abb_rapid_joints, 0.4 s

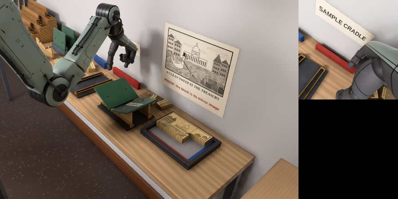R joints 13 17 108 -1 -98 17, 616 -95 129, -11 18 -98, 88 -45 -18, 47, tips 20 11 149, 20 101 150, 8 52 89, -13 48 80. Torso joints 612. Base. Camera -346 -540 646, 80 25 -55, 32 -95 5
MoveAbsJ [12.5,16.9,108.4,-1.4,-98.2,16.7], vmax, fine, tool0;
g_MoveTo 46.6;
Set_thumb [19.7,11.0,148.7];
Set_index [19.7,101.2,150.1];
Set_middle [8.3,52.2,89.4];
Set_ring [-13.4,48.5,79.7];
Set_torso [611.8];
Set_base [0.0,0.0,0.0];

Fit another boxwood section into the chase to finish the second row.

MoveAbsJ [2.1,20.9,101.2,4.2,-92.1,3.1], vmax, fine, tool0;
g_MoveTo 46.8;
Set_thumb [19.6,10.8,148.7];
Set_index [19.7,101.4,150.1];
Set_middle [8.3,52.2,89.5];
Set_ring [-13.4,48.5,79.2];
